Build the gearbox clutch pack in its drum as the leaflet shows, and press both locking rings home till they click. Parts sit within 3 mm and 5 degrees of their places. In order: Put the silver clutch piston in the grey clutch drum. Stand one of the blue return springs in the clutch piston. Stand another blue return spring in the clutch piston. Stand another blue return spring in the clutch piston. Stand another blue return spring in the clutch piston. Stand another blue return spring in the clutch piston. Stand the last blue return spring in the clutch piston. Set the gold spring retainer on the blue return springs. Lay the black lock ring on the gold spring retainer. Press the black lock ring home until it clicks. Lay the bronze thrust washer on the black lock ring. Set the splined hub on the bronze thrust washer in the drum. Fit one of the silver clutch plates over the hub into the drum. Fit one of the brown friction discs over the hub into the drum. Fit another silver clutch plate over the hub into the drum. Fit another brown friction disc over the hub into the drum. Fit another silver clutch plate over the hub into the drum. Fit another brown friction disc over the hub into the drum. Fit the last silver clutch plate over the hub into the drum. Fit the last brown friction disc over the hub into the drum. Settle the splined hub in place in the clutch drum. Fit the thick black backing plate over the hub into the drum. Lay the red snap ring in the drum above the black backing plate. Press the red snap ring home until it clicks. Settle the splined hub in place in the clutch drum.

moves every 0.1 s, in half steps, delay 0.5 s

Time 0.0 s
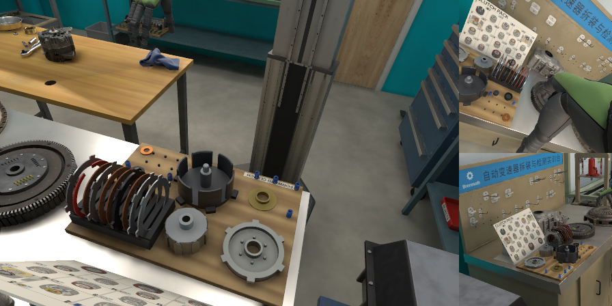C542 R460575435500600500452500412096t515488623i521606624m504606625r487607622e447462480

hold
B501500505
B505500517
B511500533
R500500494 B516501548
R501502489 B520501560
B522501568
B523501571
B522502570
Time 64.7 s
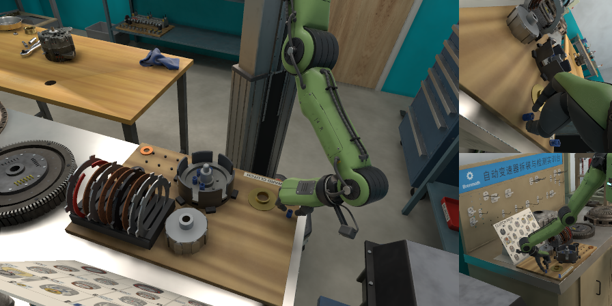C542 R550648357513594532407500536010t515529625i515565625m506543574r490540566e547563392

hold
R500500500t500506500i501495500
Rt500504500i501495500
Rt500503499i500497499
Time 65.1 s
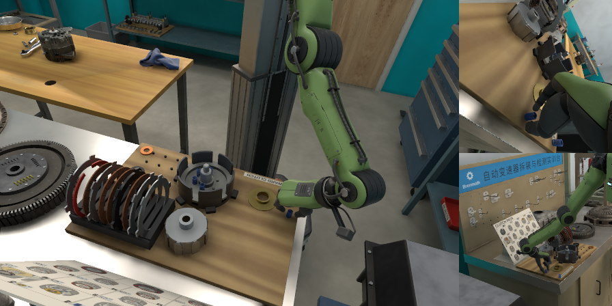C542 R550650358513594532407501536012t515528625i515566625m506544574r490540566e548562391

Rt501508498i501493498m500500498r500500498
R500496500t501509497i501492498m500500497r500500497
R500480500496496499500i501493498m500500497
R500462500491492499500i501492498m500500497r500500497
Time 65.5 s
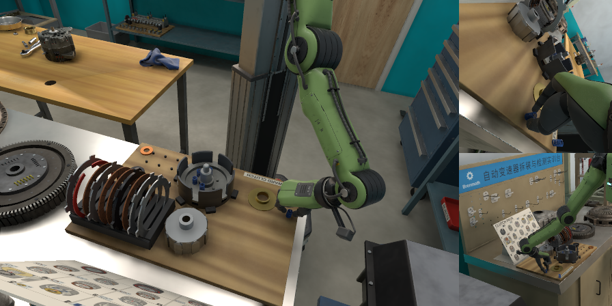C542 R550650357513594532407501536004t515534625i516562625m506543574r490540566e548562391

R499452504486488496500t500508498m500500497r500500497
R499450504480486492500m500500497
R499450504475484489500m500500497r500500497
R499446504471484489500
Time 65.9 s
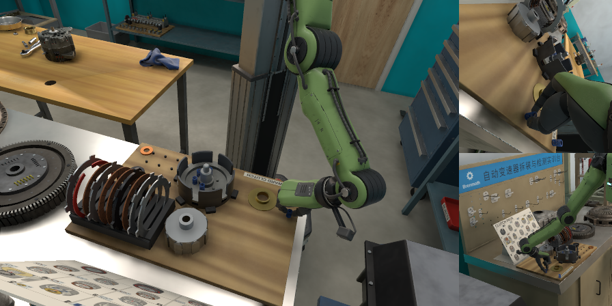C542 R550649357513594532406501535001t516536624i516560625m506544572r490540564e548562391

R499444504471484489500t500507498i501493498m500500497r500501497
R500444506471484489500i501494498m500500497
R499446504471484489500t501506498
R499446504473482488500m500501499r500502499
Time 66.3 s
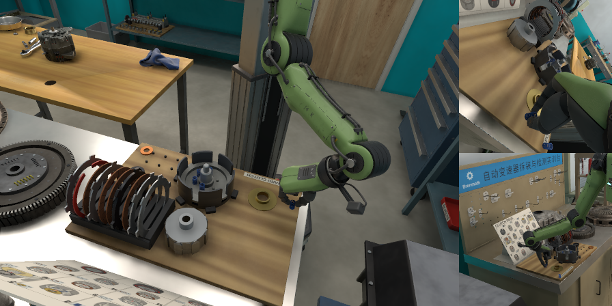C542 R550639357514597521404508526001t515536624i516559625m506544569r490540561e538570403

R499450504473482490500
R499454504475484489500t501508498i501493498
R501466504483488493500m500500499
R501484502492494496500r500500499
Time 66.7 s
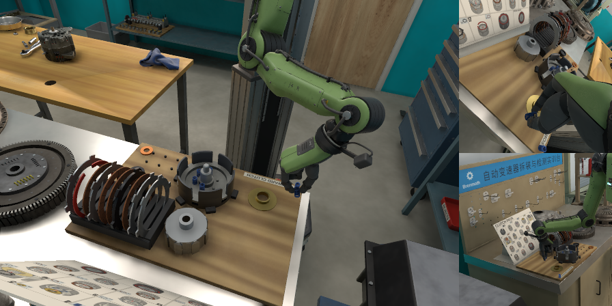C542 R549627358521598502403521512001t515536624i516560625m507544565r490541558e525573414

R502498499497498499500i501492497
hold
hold
hold
